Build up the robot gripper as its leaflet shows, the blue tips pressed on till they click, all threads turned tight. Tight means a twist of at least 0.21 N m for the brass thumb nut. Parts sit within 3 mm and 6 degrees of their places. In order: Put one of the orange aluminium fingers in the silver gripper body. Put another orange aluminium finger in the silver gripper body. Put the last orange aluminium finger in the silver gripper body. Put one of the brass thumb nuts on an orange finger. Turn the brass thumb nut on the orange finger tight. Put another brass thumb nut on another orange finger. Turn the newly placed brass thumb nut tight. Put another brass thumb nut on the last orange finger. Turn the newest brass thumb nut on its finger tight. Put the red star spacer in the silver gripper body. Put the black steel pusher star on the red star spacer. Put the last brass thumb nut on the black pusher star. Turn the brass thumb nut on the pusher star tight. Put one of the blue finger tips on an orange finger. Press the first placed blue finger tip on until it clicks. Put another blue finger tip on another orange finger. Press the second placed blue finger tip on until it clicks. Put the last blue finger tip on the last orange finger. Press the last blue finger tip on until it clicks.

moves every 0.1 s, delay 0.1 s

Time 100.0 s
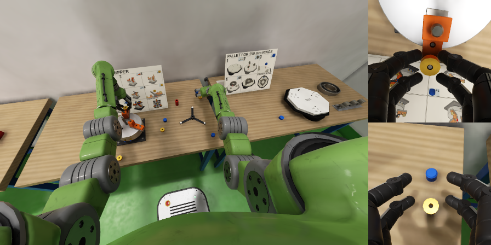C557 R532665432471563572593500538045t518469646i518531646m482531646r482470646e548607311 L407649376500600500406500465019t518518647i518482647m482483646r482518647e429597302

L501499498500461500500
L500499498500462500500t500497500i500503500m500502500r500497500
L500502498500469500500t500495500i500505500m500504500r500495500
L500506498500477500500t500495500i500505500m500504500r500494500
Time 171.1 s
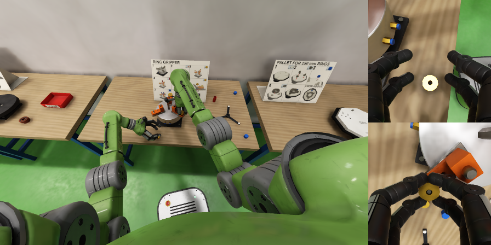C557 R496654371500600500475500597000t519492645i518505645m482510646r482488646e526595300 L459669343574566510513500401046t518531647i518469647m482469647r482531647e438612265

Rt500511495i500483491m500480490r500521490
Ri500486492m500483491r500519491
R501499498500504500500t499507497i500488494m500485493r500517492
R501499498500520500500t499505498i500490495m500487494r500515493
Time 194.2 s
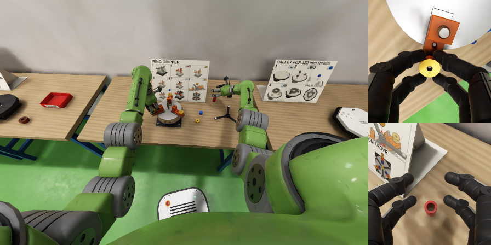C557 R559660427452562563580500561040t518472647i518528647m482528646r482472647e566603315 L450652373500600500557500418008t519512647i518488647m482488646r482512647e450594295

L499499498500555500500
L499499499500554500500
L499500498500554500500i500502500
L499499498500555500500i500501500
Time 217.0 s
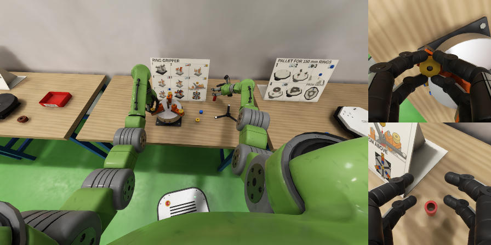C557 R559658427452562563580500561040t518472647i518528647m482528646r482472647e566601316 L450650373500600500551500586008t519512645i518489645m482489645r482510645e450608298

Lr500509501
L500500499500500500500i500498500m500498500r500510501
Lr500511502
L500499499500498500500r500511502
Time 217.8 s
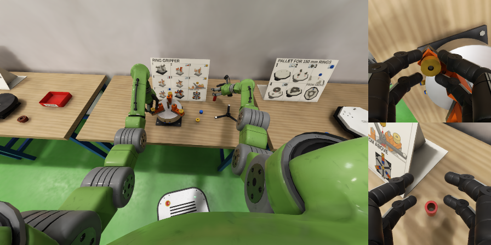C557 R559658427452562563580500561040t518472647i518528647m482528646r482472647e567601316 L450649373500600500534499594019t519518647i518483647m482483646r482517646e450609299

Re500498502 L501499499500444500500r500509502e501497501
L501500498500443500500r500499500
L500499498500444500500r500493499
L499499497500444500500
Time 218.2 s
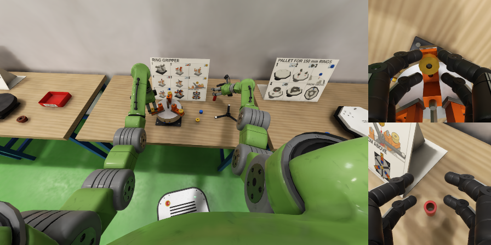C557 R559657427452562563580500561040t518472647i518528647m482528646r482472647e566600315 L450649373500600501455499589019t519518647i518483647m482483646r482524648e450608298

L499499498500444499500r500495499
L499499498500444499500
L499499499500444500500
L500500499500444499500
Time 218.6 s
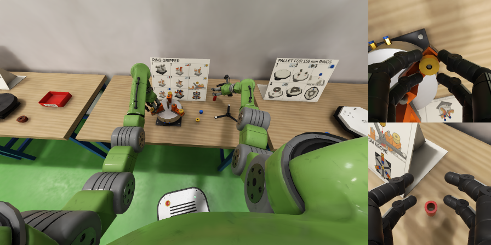C557 R559657427452562563580500561040t518472647i518528647m482528646r482472647e567600316 L450649373500600501403500526019t519518647i518483647m482484646r482518647e450604297

L501499499500444499500m500498501
L501500499500444500500m500497501
L500500499500444500500m500497501
L499499499500444500500
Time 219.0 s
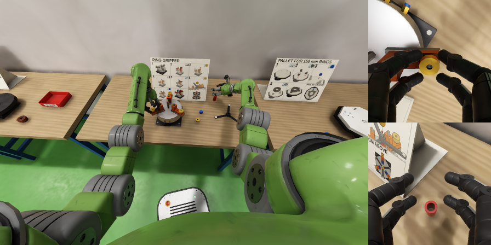C557 R559657427452562563580500561040t518472647i518528647m482528646r482472647e567600316 L450649373500600500416500446018t519518647i518484646m482483646r482518647e450600296

L499498499500444499500
L500499499500444499500i500495501m500501500
L500500499500444500500i500494502m500501500
L500499499500444500500
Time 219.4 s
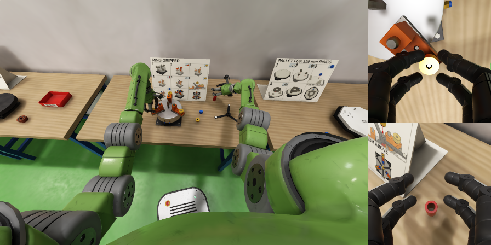C557 R559657427452562563580500561040t518472647i518528647m482528646r482472647e567600316 L450649373500600500484500401017t519518647i518484646m482482647r482518647e450595296

L500499499500444500500i500498501
L499499498500444500500i500501500
L498499497500445500500i500501499
L499499498501445500500
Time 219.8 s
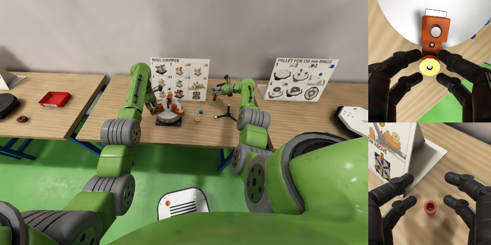C557 R559657427452562563580500561040t518472647i518528647m482528646r482472647e566600315 L450649373500600500563500422020t519518647i518482647m482483647r482518647e450590295

L499499498501444500500
L500499498500444500500
L499499499500444500500
L500500499500447499500t500496499i500502500m500503500r500497500
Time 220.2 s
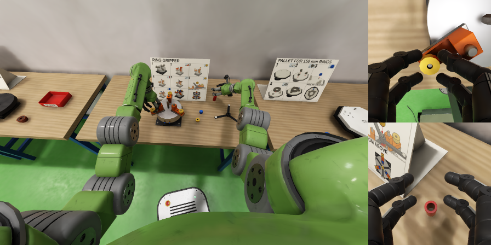C557 R559657427452562563580500561040t518472647i518528647m482528646r482472647e567600316 L450649373500600500600500494019t519518647i518482646m482483647r482518647e450586295

L499501498501459499500t500494499i500504500m500505500r500495500
L499503498500474500500i500504500m500505500r500495500
L499502498500487500500i500504500r500496500
Lt500495498i500508497m500509497r500492497
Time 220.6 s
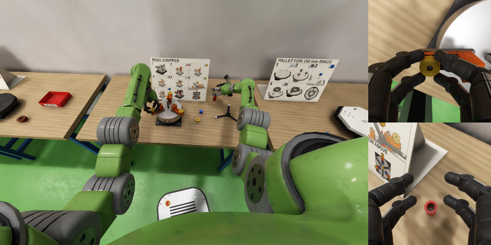C557 R559657427452562563580500561040t518472647i518528647m482528646r482472647e567600316 L450650373500600500589500545011t519512646i518486646m482487647r482514647e450586295

Lt500488495i500517492m500518491r500482492
Lt500485493i500521489m500523488r500478489
Re500498502 L499499499500504500500t499489495i500516493m500516492r500484492e500505503
L499498499500524500500t499493497i500512495m500512495r500487494
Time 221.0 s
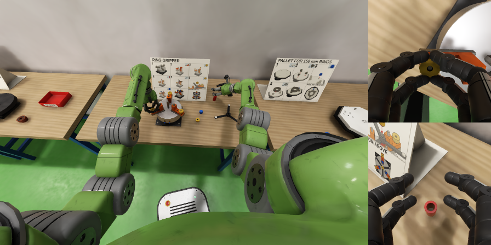C557 R559657427452562563580500561040t518472647i518528647m482528646r482472647e567600315 L450650373500600500589500546000t520506644i518492644m482494644r482508645e450586295

L499498499501545500500t499496498i500509496m500509496r500490495
L500499499501554500500t499497499i500507497m500506497r500492497
L500499499500556500500t499499499i500505498m500504498r500495498
L500499499500556500500t499499500i500504499m500503499r500496499
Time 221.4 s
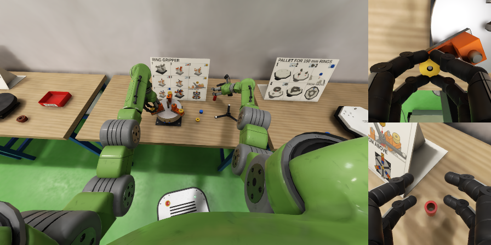C557 R559657427452562563580500561040t518472647i518528647m482528646r482472647e567599316 L450650373500600500599500484000t520507645i518491645m482493644r482508645e450590295

L500499499500556500500t499500500i500503499m500502499r500497499
L500499498500556500500
L500499498500556500500t499500500i500502499m500502499r500498499
L499499498500556500500m500501499
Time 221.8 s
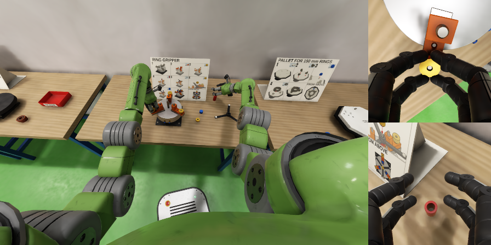C557 R559657427452562563580500561040t518472647i518528647m482528646r482472647e567599316 L450649373500600500554500416002t519508645i518490645m482492645r482509645e450593295

L499499498500556500500
L500499498500556500500t499500500i500502500m500501500r500498499
L500499498500556500500i500502499m500502499
L499499498500556500500t499499500i500503499m500503499r500497499
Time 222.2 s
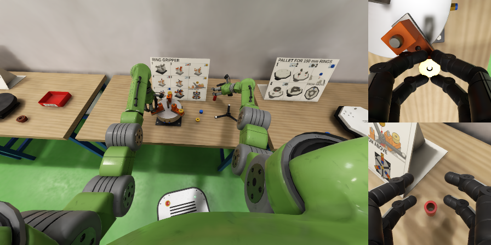C557 R559657427452562563580500561040t518472647i518528647m482528646r482472647e567599315 L450650373500600500484500401003t519508645i518490645m482492645r482509645e450596295

L500500498500556500500
L500500498500556500500t499500500i500501500m500502500r500499500
L499500498500556501500
L499500498500556500500t500501500i500499500m500501500r500500499
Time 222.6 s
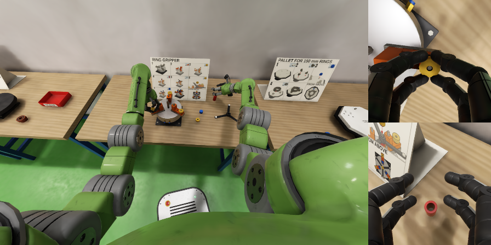C557 R559657427452562563580500561040t518472647i518528647m482528646r482472647e567599315 L450649373500600500411500455003t519509645i518490645m482492645r482509646e450600296

L499500498500552500500t500502500m500499500r500501500
L499500498500533500500t500503500i500498500m500497500r500502500
L499500498500512500500t499506501i500496501m500493501r500505501
Lt499507501i500494501m500491501r500507501e500512503
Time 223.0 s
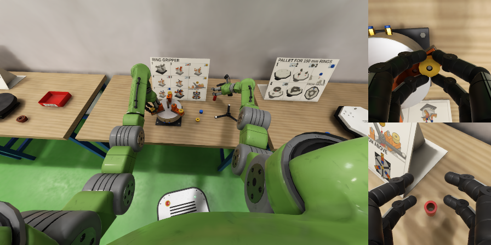C557 R559657427452562563580500561040t518472647i518528647m482528646r482472647e567599315 L450650373500600500401500513007t519511645i518488646m482492645r482511646e450602297

Lm500490502
Lm500490502e501508502
Lm500489502
Lm500489502
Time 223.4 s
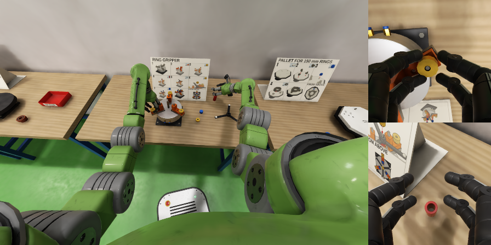C557 R559657427452562563580500561040t518472647i518528647m482528646r482472647e567599315 L450650373500600500401500514018t518517646i518483647m482488645r482517646e450604297

Lm500488502
hold
Lm500487503
Lt500498500i500503500m500495502r500497500
L503500498500502500500t500495500i500505500m500501501r500495500
L503501498500504500500i500505500m500502501
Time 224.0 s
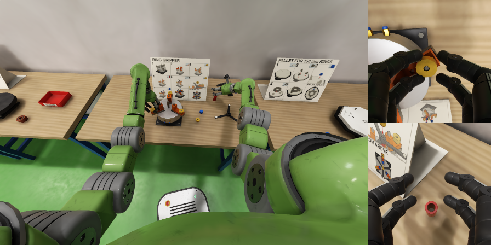C557 R559657427452562563580500561040t518472647i518528647m482528646r482472647e567599315 L450650373500600500401500514018t518517646i518483647m482486646r482517646e450605297

L502501497500503501500t500496500i500505500m500502501r500495500
Lt500498500i500504499m500501500r500496499
L500501498t500487494i500519491m500516492r500481491
L500501498500500500500t500477487i500532480m500529482r500469481
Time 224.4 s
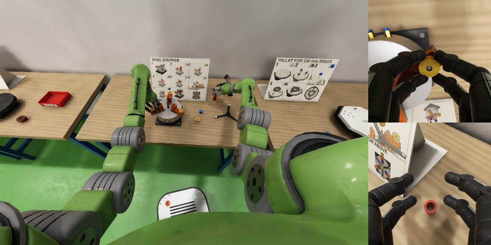C557 R559657427452562563580500561040t518472647i518528647m482528646r482472647e566599316 L450650373500600501402500518009t518512647i518488647m482491646r482512646e450605297

Lt500477486i500532479m500529480r500469480
Lt499482490i500529482m500527483r500473483
Lt498485492i500526485m500522487r500477486
L498498498500503500500t498486493i500525486m500520488r500478487
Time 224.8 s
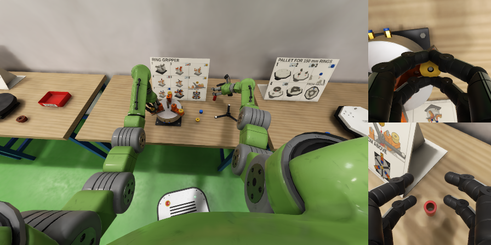C557 R559657427452562563580500561040t518472647i518528647m482528646r482472647e566599315 L450650373500600500402500518000t520504643i518493644m482498642r482504643e450605296

L498498498500522500500t498490495i500523488m500519489r500478488
L498498498500542500500t498492496i500521489m500516491r500481490
L498498498500552500500t498493497i500519491m500514493r500483491
L497499498500554501500t498495498i500516493m500511495r500486493
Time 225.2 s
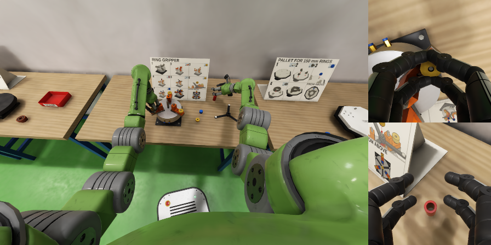C557 R559657427452562563580500561040t518472647i518528647m482528646r482472647e566599315 L450650373500600500408500539000t520502642i518493644m482498643r482505644e450606297

L497499499501554500500t498497499i500513494m500508496r500489495
L498499499500554500500t498499500i500511496m500504498r500492497
L498499499500554500500t498501501i500508498m500501500r500495499
L498499499500550500500t498502501i500506498m500499500r500497499
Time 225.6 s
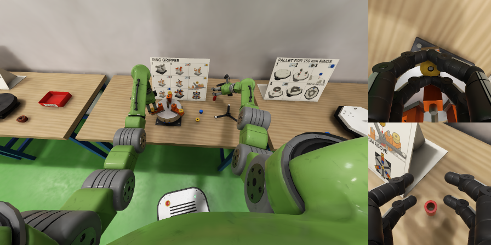C557 R559657427452561563580500561040t518472647i518528647m482528646r482472647e566599316 L450650373500600500464500593000t521502643i518492645m482498643r482505644e450608298

L498500499501531500500t498503502i500504499m500499501r500499500
Lt498503502i500503499m500498501
L498500499500502500500t498503501i500502499m500498501r500501500
Lt498503501m500497501
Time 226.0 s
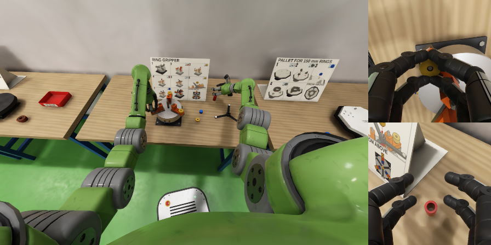C557 R559657427452562563580500561040t518472647i518528647m482528646r482472647e566599316 L450650373500600501521499598000t520504645i518491646m482496645r482506645e450609298

Li500502499
L499500499500498500500t499503501i500501500r500501501
L499500499500494500500t499506501i500499500m500495501r500504501
L499500499500489500500t499510502i500494501m500490502r500508502
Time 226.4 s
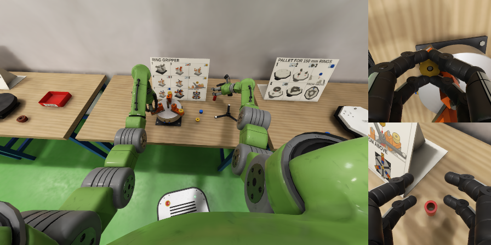C557 R559657427452562563580500561040t518472647i518528647m482528646r482472647e566599316 L450650373500600500521500598000t520505645i518491646m482495645r482506645e450609298

L499499499500486499500t499511502i500491501m500488502r500512502
L499498498500487499500t499509501i500491500m500487502r500511501
L499498498501492500500i500493500m500491501r500508500
L499498498t499502500i500498500m500497500r500503500
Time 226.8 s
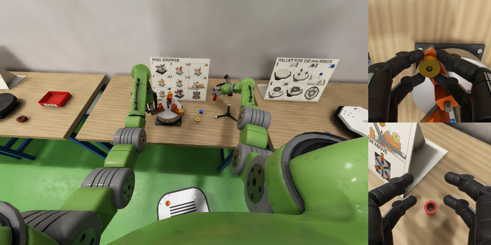C557 R559657427452562563580500561040t518472647i518528647m482528646r482472647e566599315 L450650373500600500504500600017t519517647i518484647m482484647r482516647e450608298

Le499502504
Lt500499500m500501500r500499500
hold
L499499498500498500500
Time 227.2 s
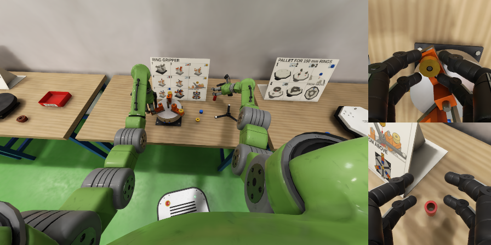C557 R559657427452562563580500561040t518472647i518528647m482528646r482472647e567599316 L450650373500600501501499600021t518518647i518482647m482481647r482519647e450609298

L499497498500491500500
L500495498500483500500
L500496498500473500500
L500498498500466499500
